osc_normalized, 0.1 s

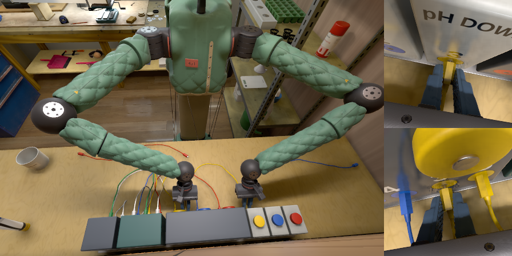R 777 -98 1023, 58 0 -81, -1 -100 0, 15. L 779 192 1023, 57 1 -82, 1 -100 0, 15. Base. Camera 928 -90 1909, -57 4 -82, 5 100 2

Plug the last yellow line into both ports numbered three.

[0.027, -0.004, -0.003, 0.000, 0.000, 0.000, 0.99, 0.023, 0.001, -0.001, -0.001, -0.014, 0.001, 1.00, 0.000, 0.000, 0.000]
